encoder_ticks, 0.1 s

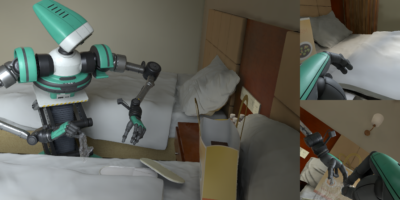R joints 41 62 -67 118 -146 -34 -171, 434 -17 158, 39 82 -41, 21 35 91, 0, tips 15 37 126, 17 50 125, 7 45 63, -10 43 56, -22 42 51. L joints 71 75 -78 123 -10 -24 122, 579 160 157, 34 -58 -74, -93 -11 -34, 71, tips 15 -4 124, 24 -90 125, 6 -90 125, -10 -40 66, -21 -39 60. Torso joints 68. Camera 1709 -419 819, -81 49 -34, 50 86 5
2512,2753,1284,3392,382,1656,104,0,15,37,126,17,50,125,7,45,63,-10,43,56,-22,42,51,2859,2901,1157,3446,1937,1773,3438,71,15,-4,124,24,-90,125,6,-90,125,-10,-40,66,-21,-39,60,68

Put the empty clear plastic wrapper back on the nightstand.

2520,2741,1302,3408,399,1687,98,0,17,58,118,20,33,118,7,44,63,-11,42,56,-21,41,51,2815,2913,1192,3480,1890,1731,3533,71,15,-4,124,24,-90,125,6,-89,125,-10,-40,66,-21,-40,59,68
